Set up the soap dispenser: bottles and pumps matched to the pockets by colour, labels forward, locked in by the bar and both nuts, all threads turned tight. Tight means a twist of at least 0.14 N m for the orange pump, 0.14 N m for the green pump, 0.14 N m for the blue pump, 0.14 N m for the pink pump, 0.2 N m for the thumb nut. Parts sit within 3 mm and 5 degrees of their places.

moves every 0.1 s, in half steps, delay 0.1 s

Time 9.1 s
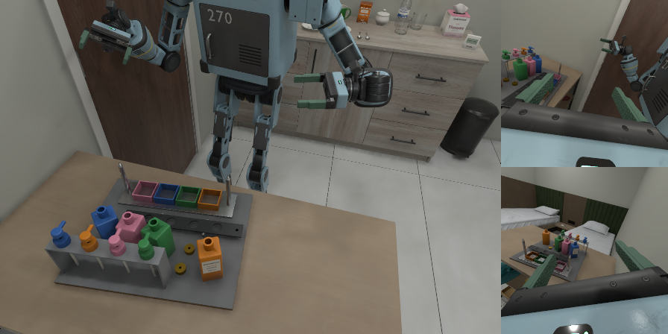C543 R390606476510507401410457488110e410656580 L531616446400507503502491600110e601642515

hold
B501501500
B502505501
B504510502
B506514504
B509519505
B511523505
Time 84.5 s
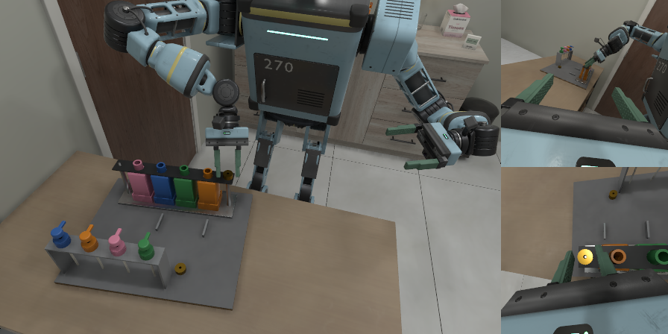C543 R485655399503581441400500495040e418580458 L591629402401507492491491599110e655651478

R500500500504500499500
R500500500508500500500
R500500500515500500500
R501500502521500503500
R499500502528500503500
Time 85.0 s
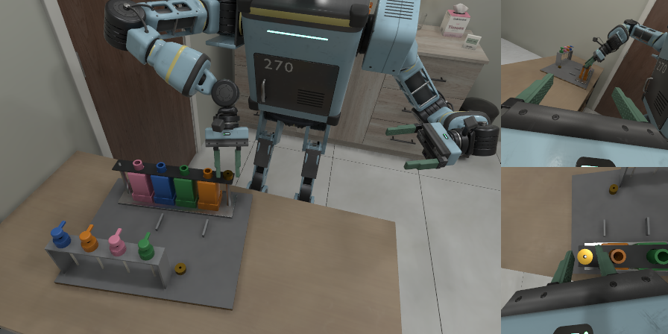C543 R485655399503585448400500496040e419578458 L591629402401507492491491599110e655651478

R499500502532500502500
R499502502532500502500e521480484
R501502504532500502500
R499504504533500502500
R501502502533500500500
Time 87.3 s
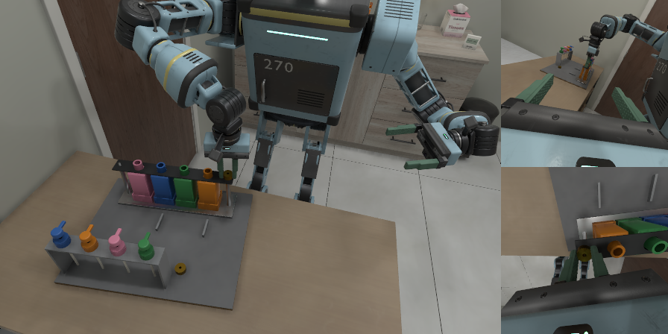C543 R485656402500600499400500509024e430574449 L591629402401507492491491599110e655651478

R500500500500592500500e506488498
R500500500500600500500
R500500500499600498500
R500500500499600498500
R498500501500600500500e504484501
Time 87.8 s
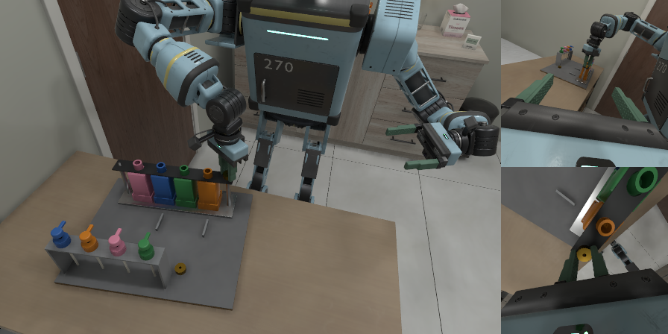C543 R485656402500600499444501583024e431572448 L591629402401507492491491599110e655651478

R498500501500600500500
R498500501500598500500
R498500501500584500500
R498500501500566500500
R498500501500538500500
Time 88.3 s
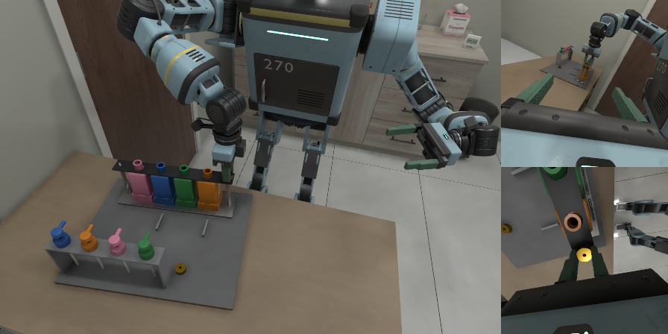C543 R485656402500600499526501597024e433569448 L591629402401507492491491599110e655651478

hold
hold
R498500501500500500514
hold
hold
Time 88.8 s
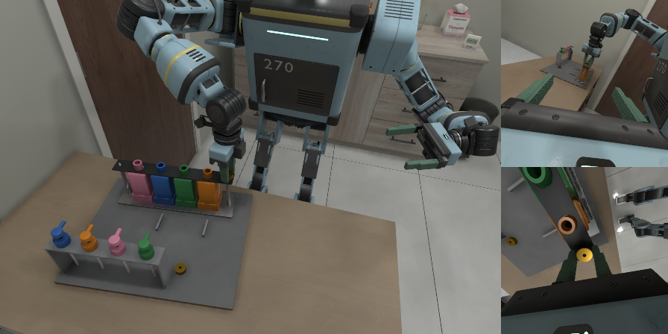C543 R485656402500600499537500593036e433569448 L591629402401507492491491599110e655651478

hold
R500500500500494500500
R500500500500472500500
R500500500500446500500
R501500502500420500500e496506501
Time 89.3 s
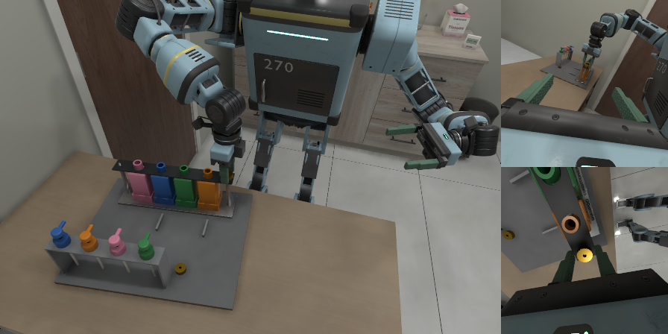C543 R485656402500600499522501597038e432569448 L591629402401507492491491599110e655651478

R502500499500400500500
R502500499500392500500
R500500500500392500500
R500500500500392500500e496508501
R500500500500392500500
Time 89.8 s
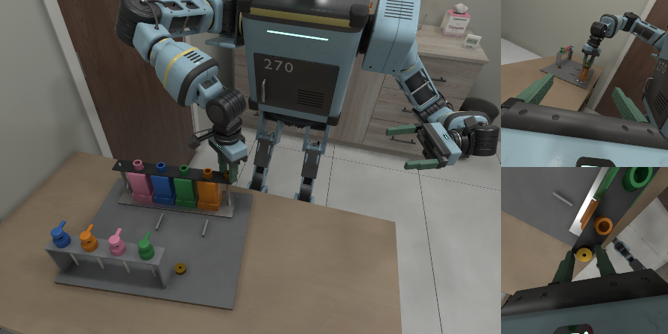C543 R485656402500600500434501575038e431572448 L591629402401507492491491599110e655651478

R500500500500394500500
R500502500500394500500
R500500500500392500500e498504501
R500500500500392500500
R500500500500392500500
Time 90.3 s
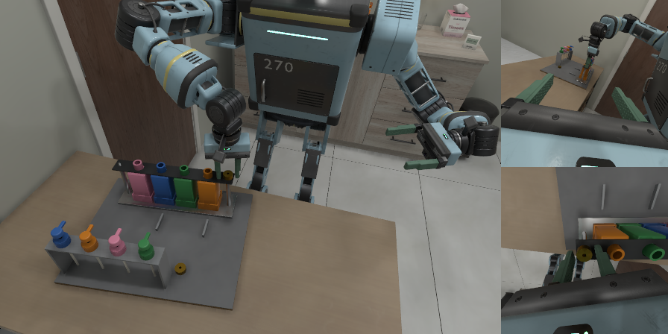C543 R485656402500600499402500483038e430575449 L591629402401507492491491599110e655651478

R500500500500392500500
R500500500500392500500e498504501
R500500500500392500500
R500500500500392500500
R500500500500394500500
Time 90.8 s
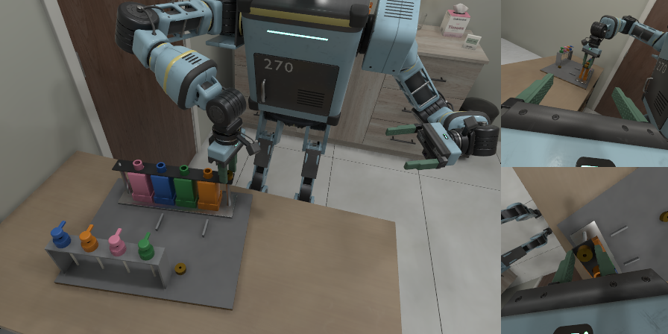C543 R485656402500600499464499407038e429577449 L591629402401507492491491599110e655651478

R500500500500394500500e498504501
R500500500500392500500
R500500500500390500500
R500500500500392500500e498504501
R500500500500392500500
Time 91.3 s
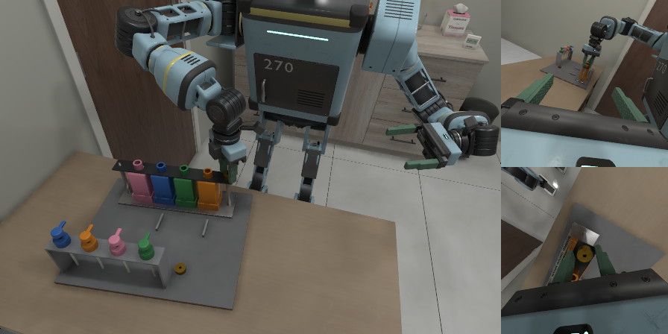C543 R485656402500600499561499421038e428579449 L591629402401507492491491599110e655651478

R500500500500392500500
R500500500500392500500
R500500500500392500500e502500499
R500500500501392502500
R501500498501394502500
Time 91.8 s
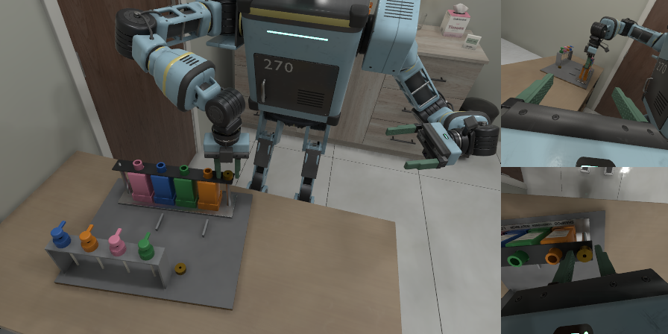C543 R485656402500600499599500510038e427581449 L591629402401507492491491599110e655651478

R500502500500410500500
R500498500500432500500
R501500502500462500500
hold
R500500500
